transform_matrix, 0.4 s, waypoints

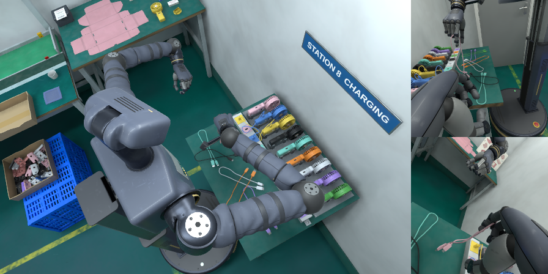R 370 118 222, 15 13 -98, 25 95 17, 36, tips 15 11 124, 15 82 125, 7 44 74, -10 40 66, -21 39 60. L 329 435 187, -49 -24 -84, -13 97 -21, 10, tips 17 -30 106, 17 -65 108, 6 -44 74, -10 -40 66, -22 -39 60. Base. Camera 117 -368 1224, 15 44 -88, 82 -55 -14
right matrix: -0.957 0.246 0.154 0.370 0.267 0.954 0.134 0.118 -0.114 0.170 -0.979 0.222; gripper: 0.036; thumb: 0.015 0.011 0.124; index: 0.015 0.082 0.125; middle: 0.007 0.044 0.074; ring: -0.010 0.040 0.066; little: -0.021 0.039 0.060
left matrix: -0.864 -0.130 -0.486 0.329 -0.008 0.970 -0.245 0.435 0.503 -0.207 -0.839 0.187; gripper: 0.010; thumb: 0.017 -0.030 0.106; index: 0.017 -0.065 0.108; middle: 0.006 -0.044 0.074; ring: -0.010 -0.040 0.066; little: -0.022 -0.039 0.060
base: 0.000 0.000 0.000

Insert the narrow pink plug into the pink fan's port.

right matrix: -0.958 0.242 0.155 0.370 0.263 0.955 0.135 0.119 -0.115 0.170 -0.979 0.222; index: 0.015 0.083 0.125; middle: 0.006 0.044 0.074
left matrix: -0.864 -0.137 -0.484 0.328 -0.015 0.969 -0.248 0.436 0.503 -0.207 -0.839 0.188; ring: -0.010 -0.041 0.065; little: -0.021 -0.040 0.058
